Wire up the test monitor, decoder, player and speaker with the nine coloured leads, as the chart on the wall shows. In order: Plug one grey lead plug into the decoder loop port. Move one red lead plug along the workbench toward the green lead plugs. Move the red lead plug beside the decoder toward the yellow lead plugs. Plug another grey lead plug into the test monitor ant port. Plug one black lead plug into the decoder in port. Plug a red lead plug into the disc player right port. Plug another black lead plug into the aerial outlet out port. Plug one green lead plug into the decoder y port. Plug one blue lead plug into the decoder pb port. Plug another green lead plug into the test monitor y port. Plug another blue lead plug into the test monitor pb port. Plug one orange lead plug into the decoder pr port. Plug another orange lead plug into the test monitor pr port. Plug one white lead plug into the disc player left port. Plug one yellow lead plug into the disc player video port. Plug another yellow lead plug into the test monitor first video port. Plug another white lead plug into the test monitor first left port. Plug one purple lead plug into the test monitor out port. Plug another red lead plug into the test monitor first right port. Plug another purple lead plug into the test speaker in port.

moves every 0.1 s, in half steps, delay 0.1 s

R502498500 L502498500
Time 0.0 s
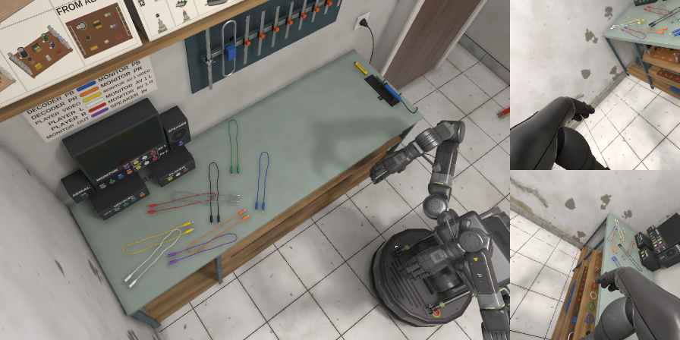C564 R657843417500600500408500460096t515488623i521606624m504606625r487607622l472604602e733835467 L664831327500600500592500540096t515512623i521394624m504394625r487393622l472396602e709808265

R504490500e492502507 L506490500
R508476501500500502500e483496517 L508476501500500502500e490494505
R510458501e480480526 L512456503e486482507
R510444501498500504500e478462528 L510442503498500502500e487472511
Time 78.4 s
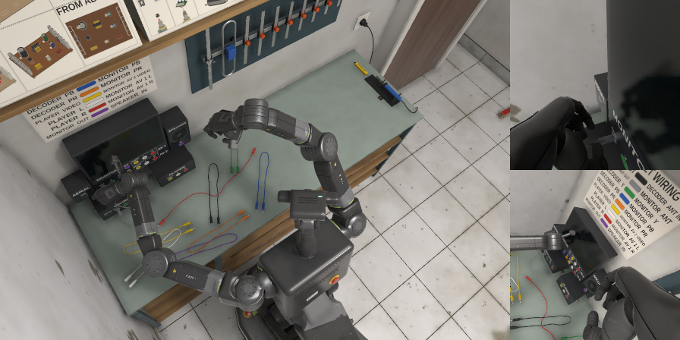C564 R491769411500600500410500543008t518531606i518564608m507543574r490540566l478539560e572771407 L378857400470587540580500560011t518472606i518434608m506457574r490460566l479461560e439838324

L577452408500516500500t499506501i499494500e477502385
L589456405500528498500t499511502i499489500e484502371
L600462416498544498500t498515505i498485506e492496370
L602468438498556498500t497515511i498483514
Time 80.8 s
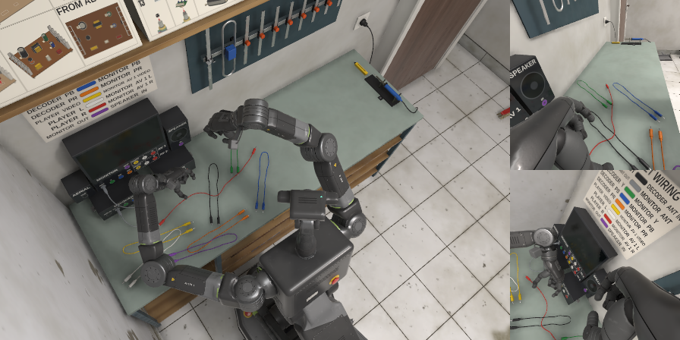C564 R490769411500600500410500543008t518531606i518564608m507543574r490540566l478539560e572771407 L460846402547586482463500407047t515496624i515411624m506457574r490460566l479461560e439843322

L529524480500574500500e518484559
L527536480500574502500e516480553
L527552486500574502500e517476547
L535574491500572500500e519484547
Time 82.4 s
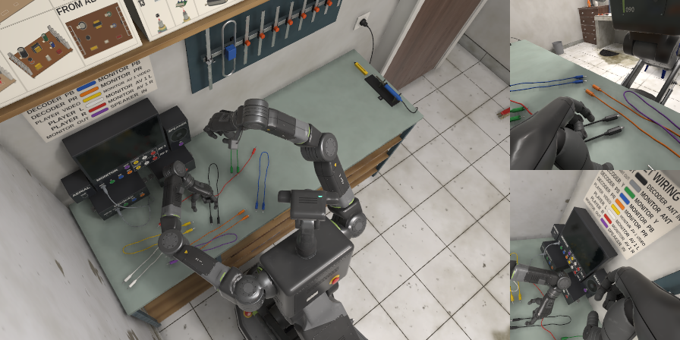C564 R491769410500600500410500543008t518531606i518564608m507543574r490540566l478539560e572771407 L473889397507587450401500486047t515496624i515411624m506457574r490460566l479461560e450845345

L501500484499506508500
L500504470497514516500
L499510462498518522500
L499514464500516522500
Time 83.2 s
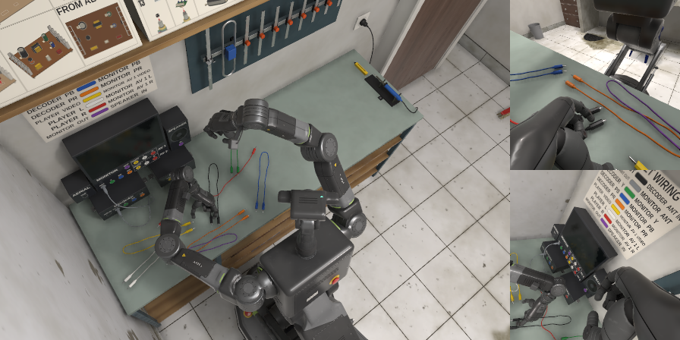C564 R491769410500600500410500543008t518531606i518564608m507543574r490540566l478539560e572771407 L472894389488585449401485498047t515496624i515411624m506457574r490460566l479461560e447845341

L534498501
L534496499t500499498i500503496
L524500500500500496500t500494492i501508487
L510502499500500494500t500488484i501511485
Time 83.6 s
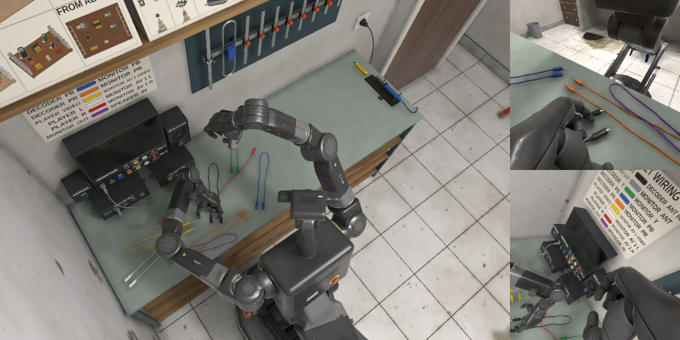C564 R491769410500600500410500543008t518531606i518564608m507543574r490540566l478539560e572771407 L477895390487586450401484498045t515495623i515414621m506457574r490460566l479461560e448845341

L502504500500498494500t500489486i501510489
L500504500500500494500t501490491i501510496
L500504500500500494500t501491497i501509499
L500504498502500494500t502489499i501506500
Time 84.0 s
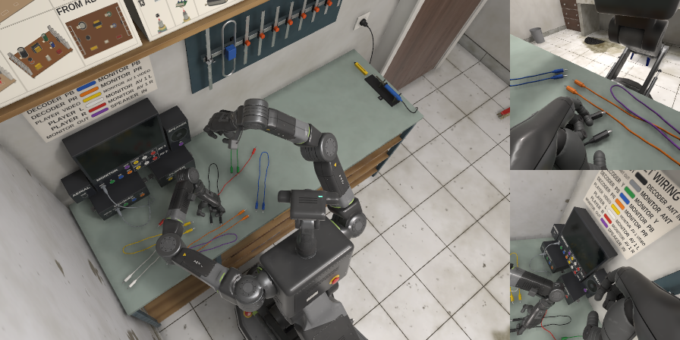C564 R490769411500600500410500543008t518531606i518564608m507543574r490540566l478539560e572771407 L478896390491586449401489498023t516481607i517428608m506457574r490460566l479461560e448847341

L502504498502500494500t501491499i501505499
L500504498502500494500i501505500
L500504500499500492500t499506499i500503499
L500504500499500492500t500503499i501506498m500500498r500499498l500500498
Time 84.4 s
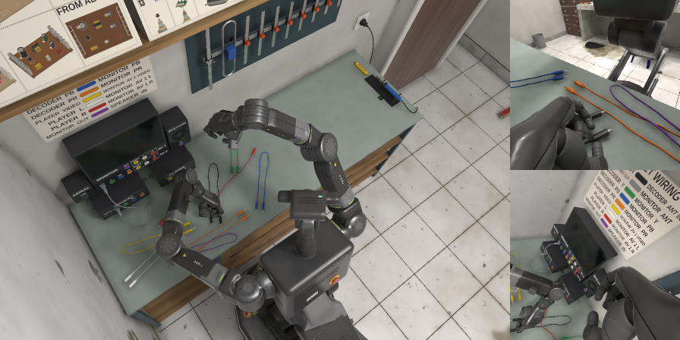C564 R491769410500600500410500543008t518531606i518564608m507543574r490540566l478539560e572771407 L478897390495587450400493498010t517471606i518435608m506457574r490460566l479461560e448848341

L502504500500500494500t500500501i500501500m500500501r499500500l500501500
L502504500500500494500t501497501m500500501r500500501
L502504500500500494500t500496500r500500501l500500501
L500504498502500494500i500502499m500500499l500499500
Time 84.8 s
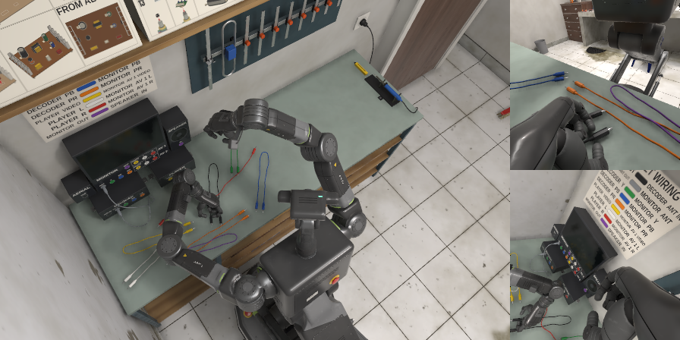C564 R491769410500600500410500543008t518531606i518564608m507543574r490540566l478539560e572771407 L478899390499586450400498498011t517472607i518437608m506457574r490460566l479461560e449849341

L500506498i500499500m500499500
L502508498t500499500i500499500
L502508500m500500501
L502508500
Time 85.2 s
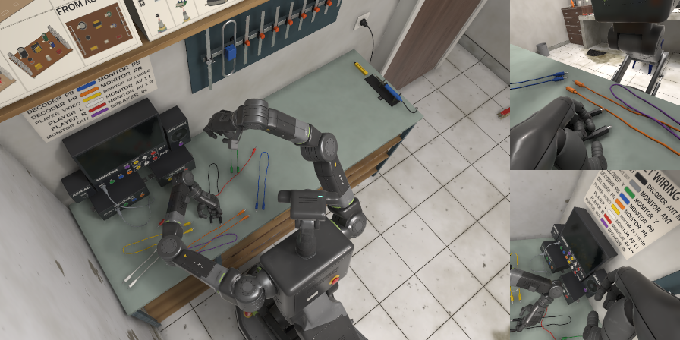C564 R490769410500600500410500543008t518531606i518564608m507543574r490540566l478539560e572771407 L477900390501587450400500498009t517470606i518436607m506456574r490460566l479461559e449851341

hold
L502502500
Lt500498500i500502500
Lt500495500i500504500
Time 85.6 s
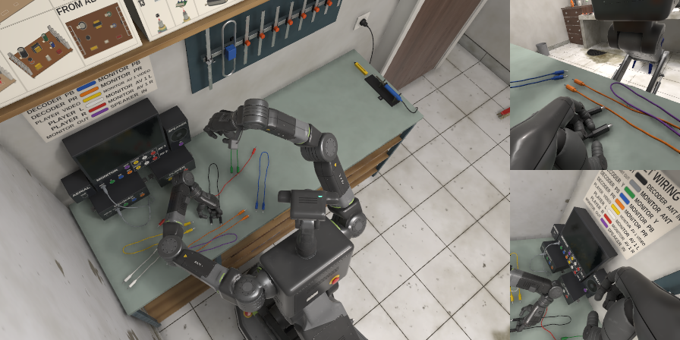C564 R491769410500600500410500543008t518531606i518564608m507543574r490540566l478539560e572771407 L477901390501587450400500498008t518469606i518436607m506457575r490460566l479461559e449851341

Li500504500
Li501504500
Li500504500
Li500502500
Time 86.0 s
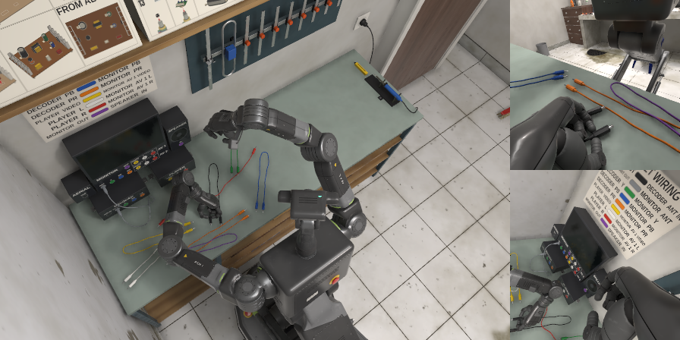C564 R491769411500600500410500543008t518531606i518564608m507543574r490540566l478539560e572771407 L477901390501587450400500498002t518465606i518440608m506457574r490460566l479461559e449851341

Lt500501499i500501499m500500499
Lt500498498i501504498m500500497r500500498l500500498
Lt500495497i501506497r500500497
Lt500497499i500503499m500500497r500500497l501500497
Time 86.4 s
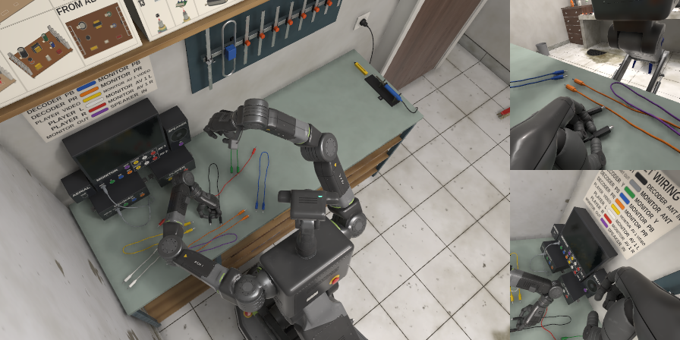C564 R491769411500600500410500543008t518531606i518564608m507543574r490540566l478539560e572771407 L477902390501587450400500498001t518465605i519442607m507457572r490460565l478460558e449851341

Lm500500497r500500497
L502492500m500500497r500500497l501499498
L502486502t500497499i500503499m500500497r500500497l500500498
L502476506m500500497r500500497l500500498
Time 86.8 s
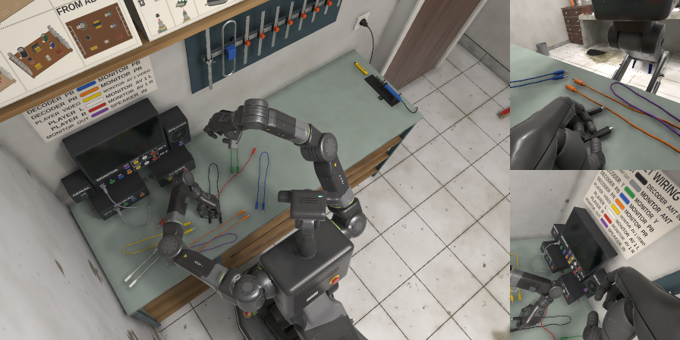C564 R490769411500600500410500543008t518531606i518564608m507543574r490540566l478539560e572771407 L477901390501587450400500498000t518465605i518442607m507457569r490460561l479460556e449851341

L503468508
L503460512i501504499m500500497r500499498l500499498
L503456512
L503460512
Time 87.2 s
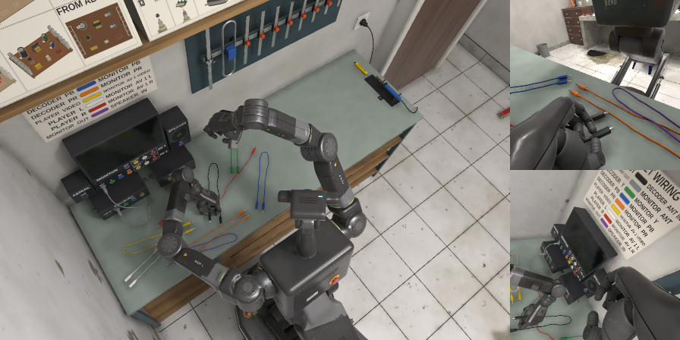C564 R491769410500600500410500543008t518531606i518564608m507543574r490540566l478539560e572771407 L477895392501587450400500498000t518465606i519443608m507457565r490459558l479460553e449849342

R504498500 L501470508t501496499m500499499r499499499l500499499e503482512
L502484504498500500500
hold
hold
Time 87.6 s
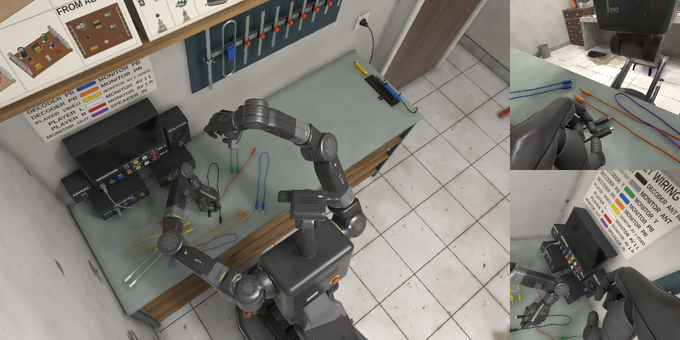C564 R491769411500600500410500543008t518531606i518564608m507543574r490540566l478539560e572771407 L477890393501586450400500498000t518465606i519443608m507456564r490458557l478458552e450846344

hold
L494486502500488500500
L484472505500476500500
L473456510502458500500
L465444511500446500500
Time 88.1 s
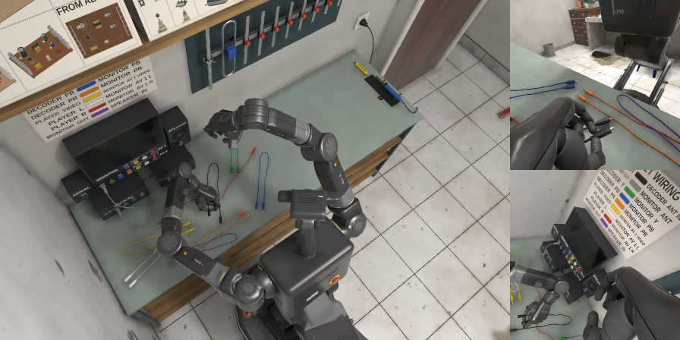C564 R491769411500600500410500543008t518531606i518564608m507543574r490540566l478539560e572771407 L476888394505586450400500491000t518465606i519443608m507456564r490458557l478458552e449845343

L459436513500438500500e468472450
L457434513500434500500e470470444
L455436513500432500500e471472440
L455440509500432500500
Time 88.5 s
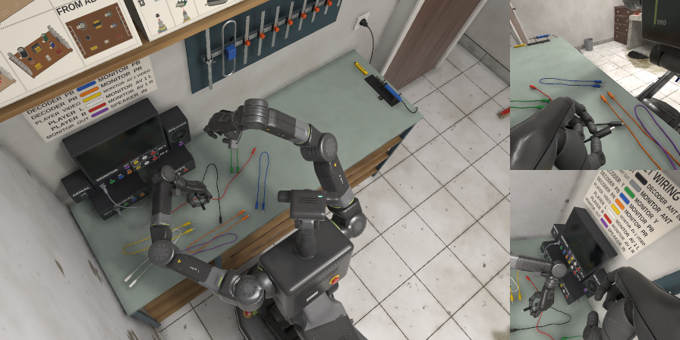C564 R490769411500600500410500543008t518531606i518564608m507543574r490540566l478539560e572771407 L469877397524586456412500453000t518465606i519443608m507456564r490458557l478458552e443840333

L450450504500432500500
L446458498502432500500
L439470490500432500500
L437478485500434500500
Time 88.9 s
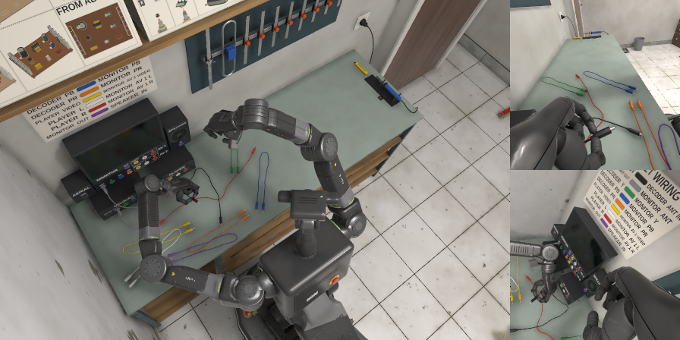C564 R490769411500600500410500543008t518531606i518564608m507543574r490540566l478539560e572771407 L458867398543586473446501416000t518464606i519443608m507456564r490458557l478458552e437837315

L434486479500432500500e487488411
L434490479500434500500e493486410
L432492477500432500500
L434492477500434500500
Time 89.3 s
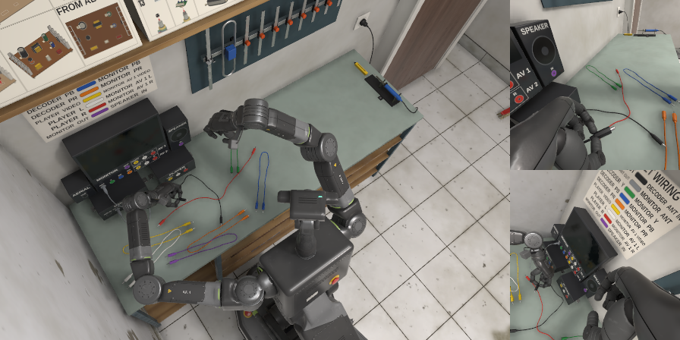C564 R490769410500600500410500543008t518531606i518564608m507543574r490540566l478539560e572771407 L445864396551586495489500401000t518464606i519443608m507456564r490458557l478458552e435834298

L434492477500434502500
L432492477500432502500
L432490477500432502500
L434490477500432500500
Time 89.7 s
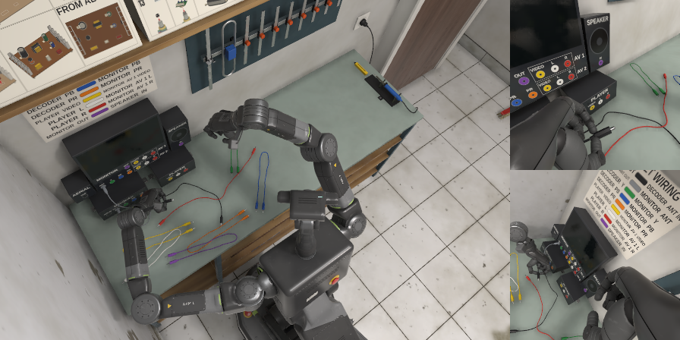C564 R491769410500600500410500543008t518531606i518564608m507543574r490540566l478539560e572771407 L433864393548586514528500404000t518464606i519443608m507456564r490458557l478458552e436833288

L438486473500432500500i501505497r500499499
L445480466500434498500
L464462447498436496500
L481452431493438492500i500505497
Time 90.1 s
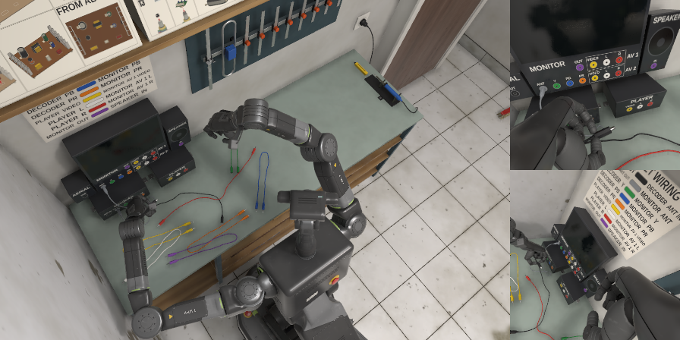C564 R490769411500600500410500543008t518531606i518564608m507543574r490540566l478539560e572771407 L420861388537586534568500426000t518464606i519443608m507456564r490458557l478458552e438831278

L483462429491438487500
L476488442489438481500t501495498i501506497m500499499l500500499
L463520463490438475500t501494497i501507496
L452540479492438475500t501493497e493496517
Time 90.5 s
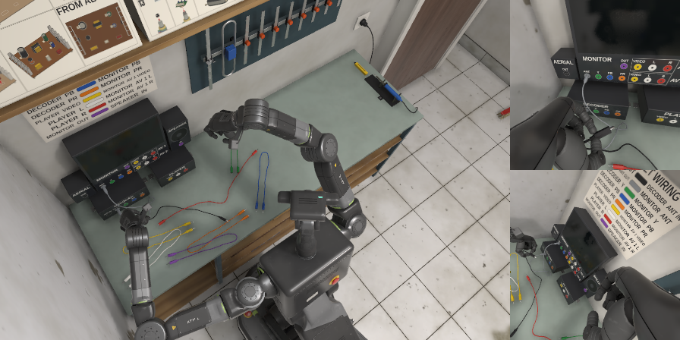C564 R491768410500600500410500543008t518531606i518564608m507543574r490540566l478539560e572771407 L415855376528586544591491460000t518464606i518443608m507455564r490458557l478458552e441829269

L443554490494438472500t501494498r500499499
L440556496496438474500t501495498i501505497
L438564499500438474500t501496499
L436568503502438476500t501495498
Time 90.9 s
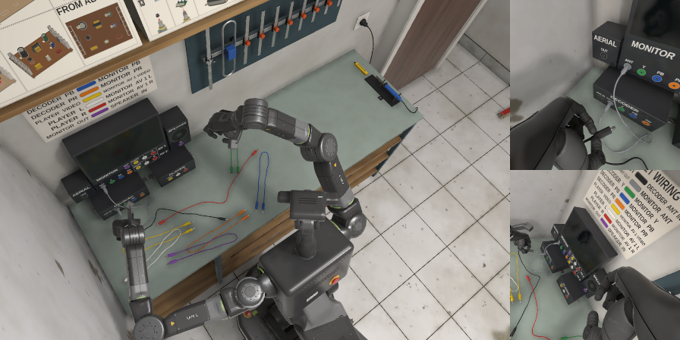C564 R490769411500600500410500543008t518531606i518564608m507543574r490540566l478539560e572771407 L404865373524583551596472500001t518464606i518443608m507455563r490457556l478458551e440829273

L434570507504442478500t501496499i501504498
L439568513507448481500t501495498i501505497
L449560516507458485500t501494498i501506497
L457552517505468490500t501493497i501507496
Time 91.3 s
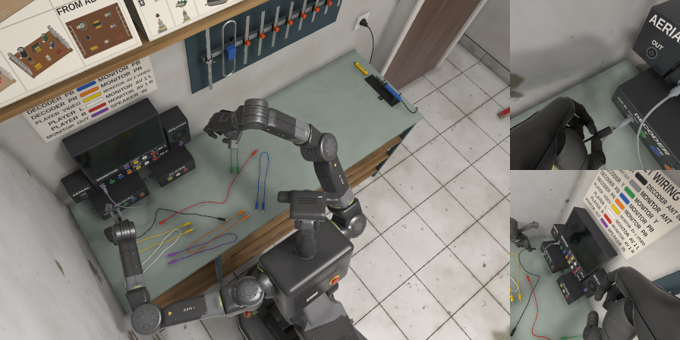C564 R490769411500600500410500543008t518531606i518564608m507543574r490540566l478539560e572771407 L390879375515578561583457535001t518464606i519443608m507455563r490457556l478458551e437832282

L463546521504478494500t501492496e493510547
L468544522504482496500i502509495
L472538526504488498500t501491496
L480532524502492498500
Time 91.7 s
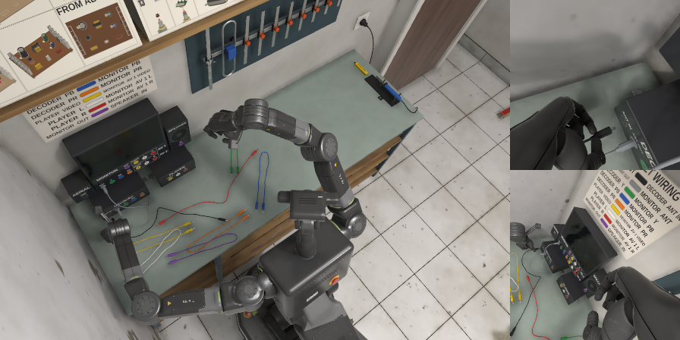C564 R491769410500600500410500543008t518531606i518564608m507543574r490540566l478539560e572771407 L382889379508575565573451547000t518464606i518443608m507455563r490457556l478458551e436835291

L489518515t501492496i501508495
Lt501495498i501505497
Lt501496498
Li501504497
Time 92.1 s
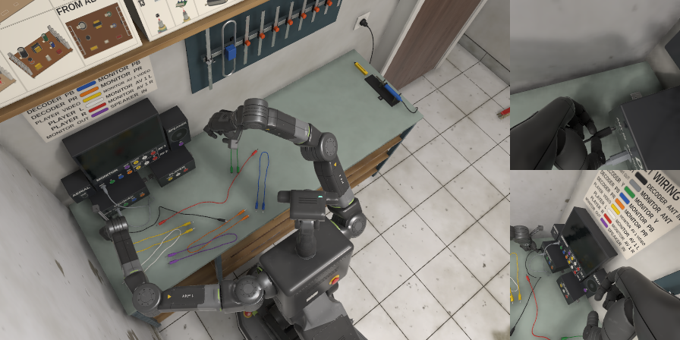C564 R490769411500600500410500543008t518531606i518564608m507543574r490540566l478539560e572771407 L379894382507575566571450550000t518464606i518443608m507455563r490457556l478458551e436837296

Li500505497r500500501
hold
hold
hold
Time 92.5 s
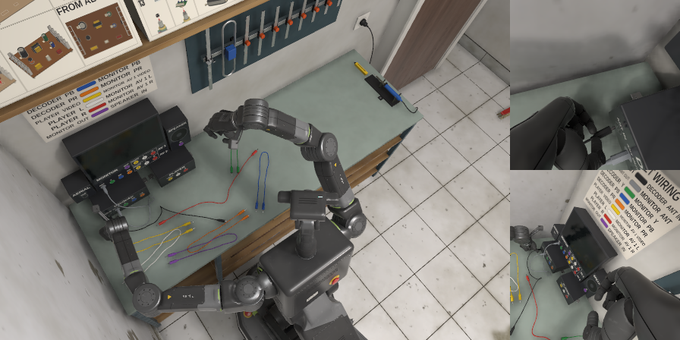C564 R491769411500600500410500543008t518531606i518564608m507543574r490540566l478539560e572771407 L379894382507575566571450550000t519464606i518443608m507455563r490457557l478458551e436837296

hold
hold
hold
hold
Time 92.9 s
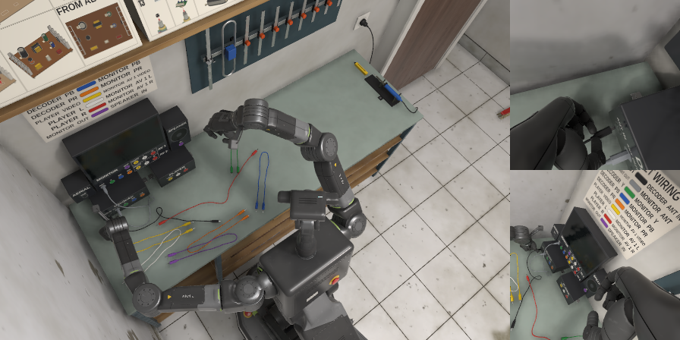C564 R491769411500600500410500543008t518531606i518564608m507543574r490540566l478539560e572771407 L379894382507575566571450550001t519464606i518443608m507455563r490457557l478458551e436837296

L502500502502506502500
L500504504504512506500
L498504504
L496500506
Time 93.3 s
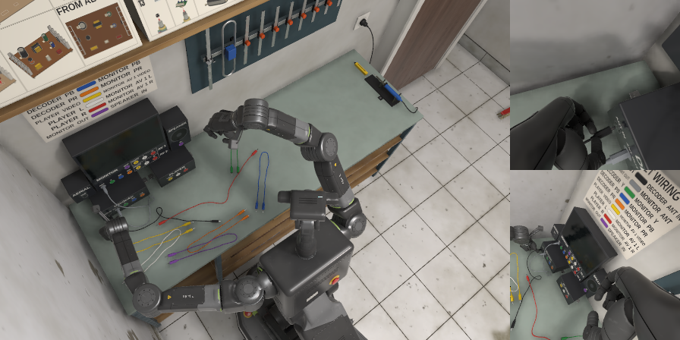C564 R491769411500600500410500543008t518531606i518564608m507543574r490540566l478539560e572771407 L379894383508574567573450546001t519464606i518443608m507455563r490457557l478458551e436837295

L497496508
L498494506
L498494504
Lt501495498i501506497
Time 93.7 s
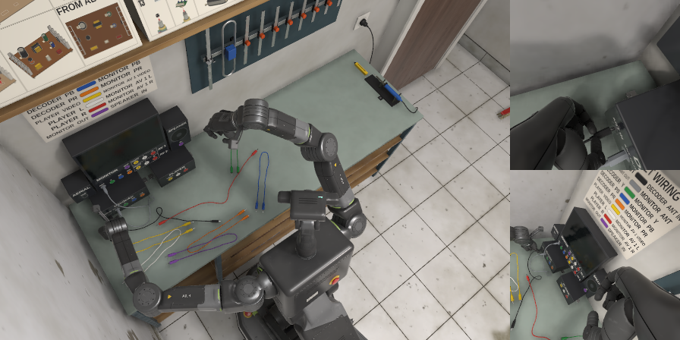C564 R491769410500600500410500543008t518531606i518564608m507543574r490540566l478539560e572771407 L378895384508574567574451545000t518464606i518443608m507455563r490457557l478458551e436838296

Lt501494497i501507496r500500499
Lt502493497i502508496
Lt502492496i502508495
Lt503486493i503514492m500501501r500500501l501500501
L500492504t504480488i504519486
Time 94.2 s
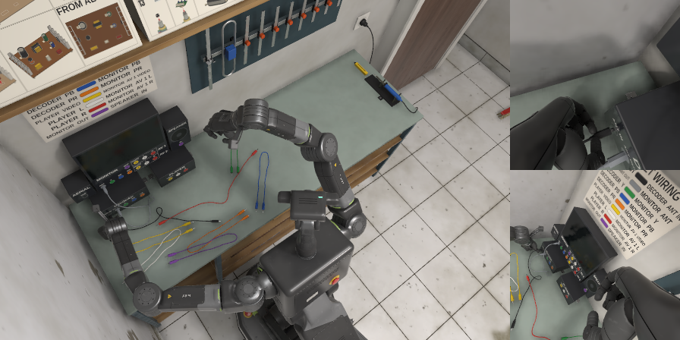C564 R491769410500600500410500543008t518531606i518564608m507543574r490540566l478539560e572771407 L377895384508574567574451545000t518464606i519443608m507455563r490457556l478458551e436838297

L498492506t504479487r499500500
L497492512i505519486m500499499r500500499
L497492518l500500499
L497490520
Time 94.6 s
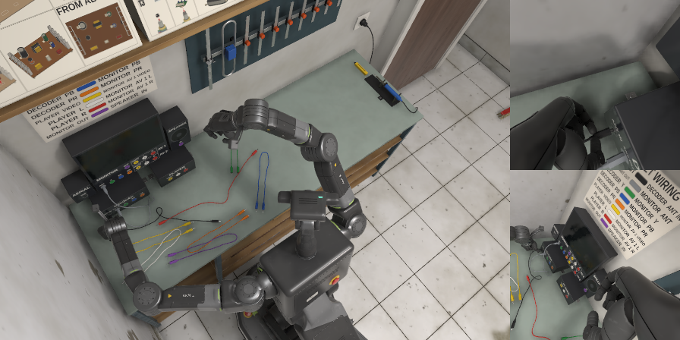C564 R491769410500600500410500543008t518531606i518564608m507543574r490540566l478539560e572771407 L377894384508574567574451545000t517464606i518443608m507455564r490457557l478458552e436838298

L496490522
L496488524
Lt504480487
L497488520
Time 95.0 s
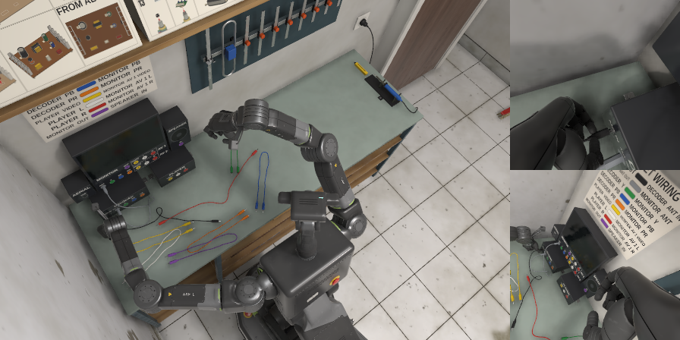C564 R491769410500600500410500543008t518531606i518564608m507543574r490540566l478539560e572771407 L377894385508574566574451546000t515463605i518443608m507455563r490457556l478458551e436838300

L499492516502502500500
L501490514
hold
hold
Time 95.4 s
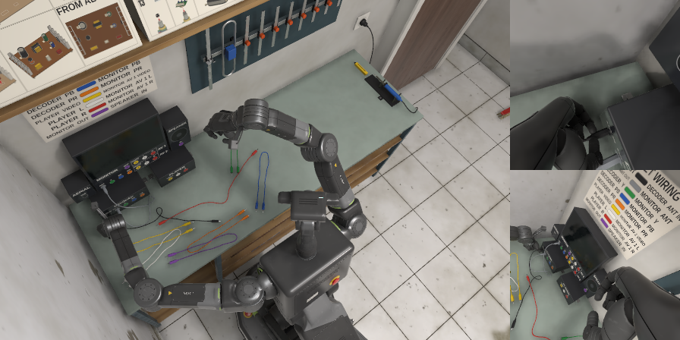C564 R491769410500600500410500543008t518531606i518564608m507543574r490540566l478539560e572771407 L376894386509574567574450546000t515463605i518443608m507455563r490457556l478458551e436838301

L503494508
L502496500500500500500
L504496498
Lt504485491i504516490
Lt501495497i501506497
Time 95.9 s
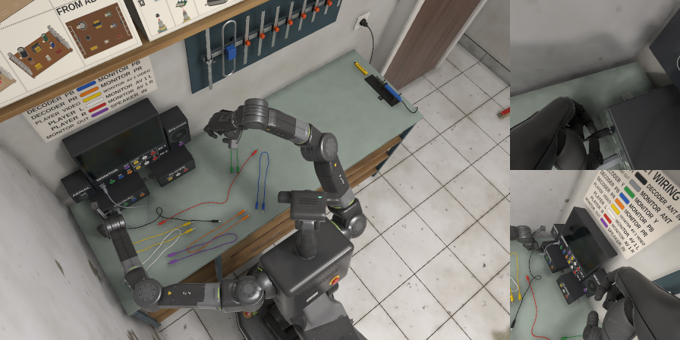C564 R491769411500600500410500543008t518531606i518564608m507543574r490540566l478539560e572771407 L376894386509574567574450546000t515463605i518443608m507455563r490457556l478458551e436838300

Lt499500500i500499500
Lt500501500
Lt500502500i500498500
Lt500503502i500498500
